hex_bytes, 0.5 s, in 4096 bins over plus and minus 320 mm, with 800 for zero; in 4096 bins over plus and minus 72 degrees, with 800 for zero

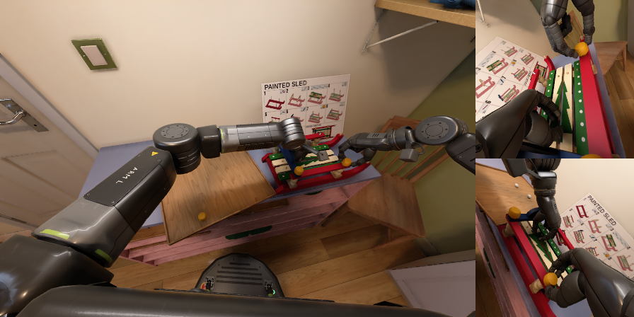R 395 445 353, 0 100 0, -67 0 75, 23, tips 15 28 124, 24 67 126, 6 65 126, -10 40 66, -21 39 60. L 236 501 400, 0 100 0, -74 0 -68, 15, tips 15 -32 124, 23 -62 125, 6 -63 125, -10 -40 66, -21 -39 60. Base. Head 3 49. Camera 580, 0 77 63, 100 0 0

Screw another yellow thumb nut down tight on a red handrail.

8007FD8007FA801A33F5D81B8BF7A27F17997D87FC7987D28017FF7E38068037E3800800800800800800BEF800800800800800800800800800800800800800800800800800800800800
